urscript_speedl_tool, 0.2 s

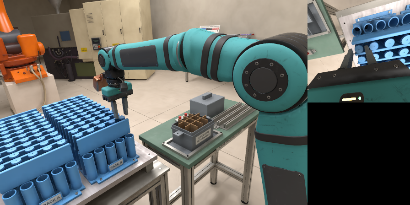R -161 352 759, 0 100 0, -75 0 -66, 35. Camera 536, -3 38 92, 100 8 0

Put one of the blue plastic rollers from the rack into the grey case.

speedl(in_tool([-0.002, 0.001, 0.067, 0.00, 0.00, 0.00]), a=5)
rq_move(173)
